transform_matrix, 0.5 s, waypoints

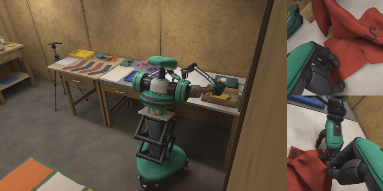R 482 -77 146, 5 8 -100, 66 74 9, 0, tips 16 39 125, 22 50 126, 4 48 125, -12 47 122, -28 49 110. L 540 19 19, 0 -4 -100, 0 100 -4, 33, tips 15 -23 124, 21 -71 125, 4 -71 125, -12 -72 122, -28 -73 110. Base. Camera -1386 -656 1164, 74 42 -53, 46 -88 -5
right matrix: -0.747 0.663 0.053 0.482 0.665 0.743 0.078 -0.077 0.012 0.094 -0.996 0.146; gripper: 0.000; thumb: 0.016 0.039 0.125; index: 0.022 0.050 0.126; middle: 0.004 0.048 0.125; ring: -0.012 0.047 0.122; little: -0.028 0.049 0.110
left matrix: -1.000 -0.001 0.001 0.540 -0.001 0.999 -0.042 0.019 -0.001 -0.042 -0.999 0.019; gripper: 0.033; thumb: 0.015 -0.023 0.124; index: 0.021 -0.071 0.125; middle: 0.004 -0.071 0.125; ring: -0.012 -0.072 0.122; little: -0.028 -0.073 0.110
base: 0.000 0.000 0.000

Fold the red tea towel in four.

right matrix: -0.746 0.663 0.053 0.482 0.665 0.742 0.079 -0.077 0.013 0.094 -0.995 0.146; gripper: 0.001; thumb: 0.019 0.072 0.108; index: 0.019 0.031 0.116; middle: 0.005 0.041 0.121
left matrix: -1.000 -0.001 0.002 0.540 -0.001 0.999 -0.042 0.018 -0.002 -0.042 -0.999 0.015; gripper: 0.034; thumb: 0.015 -0.022 0.124; index: 0.021 -0.070 0.126; ring: -0.012 -0.071 0.122
